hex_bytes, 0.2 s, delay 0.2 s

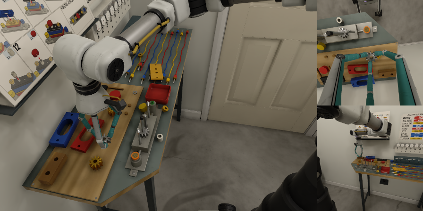R -177 549 397, -1 100 0, -77 -1 -64, 25, tips 0 -15 198, 19 10 199, -18 10 199. Base. Camera 663, -2 72 69, 100 3 0

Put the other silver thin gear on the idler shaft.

7CD5BF7948028027E8F08800800800800800800800800800800800800
